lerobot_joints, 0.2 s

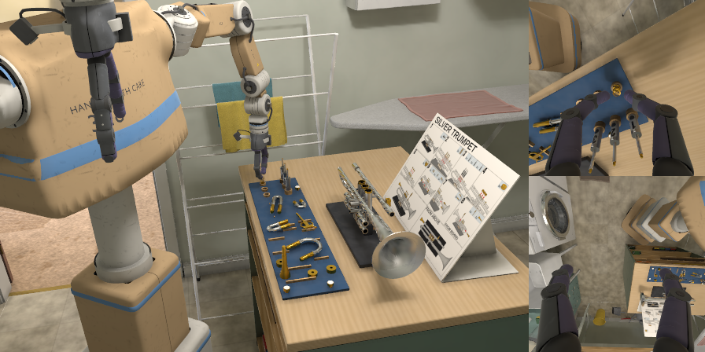R joints 162 27 -124 106 -83 60 28, 297 -258 569, 0 0 -100, -57 82 0, 126, tips 0 -74 146, 0 74 147. L joints 61 91 -141 85 -10 6 7, 50 630 52, -1 0 -100, -15 99 0, 20, tips 0 19 146, 0 -18 146. Torso joints 721. Base. Camera 728 -716 784, -40 80 -44, 91 42 -6
{"right_j1.pos": 161.9, "right_j2.pos": 27.2, "right_j3.pos": -124.0, "right_j4.pos": 106.0, "right_j5.pos": -83.2, "right_j6.pos": 59.8, "right_j7.pos": 28.0, "right_grip.pos": 100, "right_thumb_x.pos": 0.0, "right_thumb_y.pos": -74.4, "right_thumb_z.pos": 146.1, "right_index_x.pos": 0.0, "right_index_y.pos": 73.6, "right_index_z.pos": 146.7, "left_j1.pos": 60.7, "left_j2.pos": 91.4, "left_j3.pos": -141.1, "left_j4.pos": 84.9, "left_j5.pos": -9.9, "left_j6.pos": 5.7, "left_j7.pos": 6.6, "left_grip.pos": 16, "left_thumb_x.pos": 0.0, "left_thumb_y.pos": 18.7, "left_thumb_z.pos": 145.5, "left_index_x.pos": 0.0, "left_index_y.pos": -18.1, "left_index_z.pos": 146.1, "t1.pos": 721.0, "forward.pos": 0.0, "left.pos": 0.0, "turn_left.pos": 0.0}

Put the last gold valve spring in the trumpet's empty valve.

{"right_j1.pos": 162.4, "right_j2.pos": 26.7, "right_j3.pos": -124.4, "right_j4.pos": 105.3, "right_j5.pos": -83.7, "right_j6.pos": 60.5, "right_j7.pos": 27.0, "right_grip.pos": 100, "right_thumb_x.pos": 0.0, "right_thumb_y.pos": -74.4, "right_thumb_z.pos": 146.1, "right_index_x.pos": 0.0, "right_index_y.pos": 73.6, "right_index_z.pos": 146.8, "left_j1.pos": 57.4, "left_j2.pos": 89.0, "left_j3.pos": -141.3, "left_j4.pos": 83.5, "left_j5.pos": -6.2, "left_j6.pos": 5.7, "left_j7.pos": 8.9, "left_grip.pos": 12, "left_thumb_x.pos": 0.0, "left_thumb_y.pos": 14.8, "left_thumb_z.pos": 145.5, "left_index_x.pos": 0.0, "left_index_y.pos": -14.1, "left_index_z.pos": 146.1, "t1.pos": 717.4, "forward.pos": 0.1, "left.pos": -0.1, "turn_left.pos": 0.0}
